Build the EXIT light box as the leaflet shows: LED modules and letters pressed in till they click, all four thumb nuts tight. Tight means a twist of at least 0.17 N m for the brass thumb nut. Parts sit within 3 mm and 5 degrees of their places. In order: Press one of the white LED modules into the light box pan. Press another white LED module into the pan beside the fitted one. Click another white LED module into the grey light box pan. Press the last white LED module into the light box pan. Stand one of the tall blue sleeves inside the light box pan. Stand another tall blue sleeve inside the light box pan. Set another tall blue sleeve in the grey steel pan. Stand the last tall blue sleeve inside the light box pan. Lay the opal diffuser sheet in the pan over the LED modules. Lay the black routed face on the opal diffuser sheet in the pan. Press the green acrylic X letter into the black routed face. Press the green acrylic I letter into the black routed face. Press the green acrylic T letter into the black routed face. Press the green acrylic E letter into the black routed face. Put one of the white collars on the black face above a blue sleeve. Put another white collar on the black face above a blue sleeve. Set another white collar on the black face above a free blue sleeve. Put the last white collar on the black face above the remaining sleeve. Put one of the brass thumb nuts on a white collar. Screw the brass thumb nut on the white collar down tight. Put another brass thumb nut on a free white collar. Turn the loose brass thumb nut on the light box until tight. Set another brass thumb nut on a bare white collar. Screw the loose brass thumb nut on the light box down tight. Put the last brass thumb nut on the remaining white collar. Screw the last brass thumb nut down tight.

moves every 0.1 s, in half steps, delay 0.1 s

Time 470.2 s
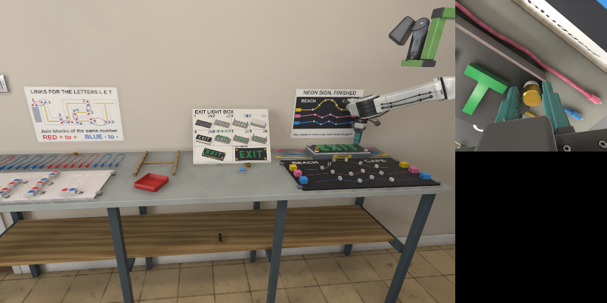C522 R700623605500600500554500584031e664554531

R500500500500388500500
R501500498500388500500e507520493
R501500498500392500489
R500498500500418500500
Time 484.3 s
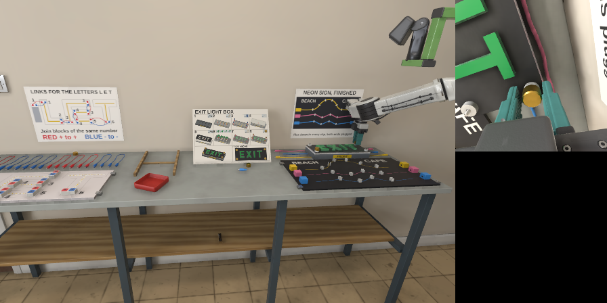C522 R700624605500600500495500600031e665557530

R501500498500518500500
R500500500500572500500e494484505
R500498500500598500500
R501498498500602500500
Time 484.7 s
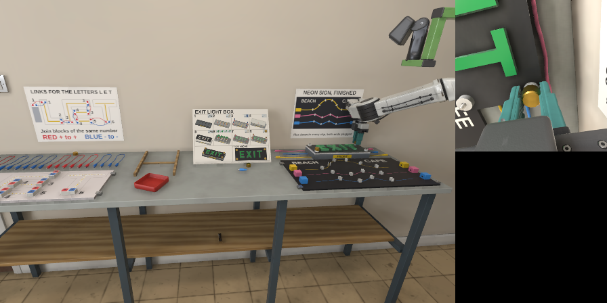C522 R700624605500600500492500600025e665556530

R501498498500602500500e494480505
R501498498500604500500
R501498498500604500500
R501498498500602500500e494482505
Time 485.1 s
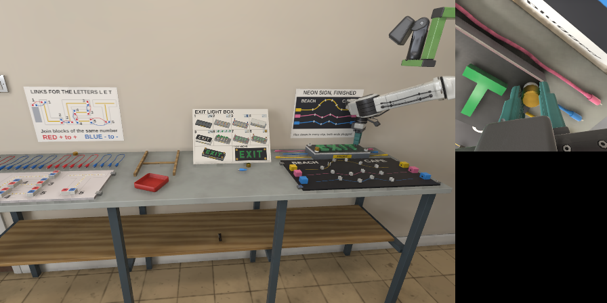C522 R700624605500600500570500572024e664552531

R501500498500602500500
R501500498500596500500
R501500498500562500500
hold
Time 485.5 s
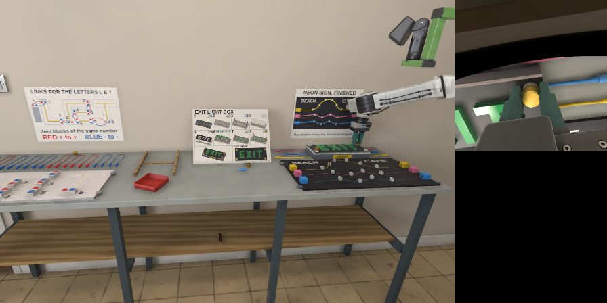C522 R700624605500600500600500507024e663550532

R500498500500506500500
hold
hold
R500498500502500501510
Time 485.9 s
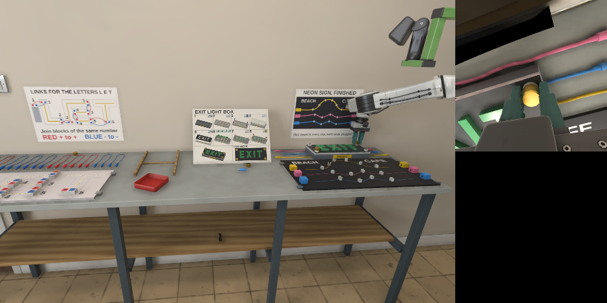C522 R700624605500600500600500496024e663549532

R500498500502500501507
hold
hold
hold
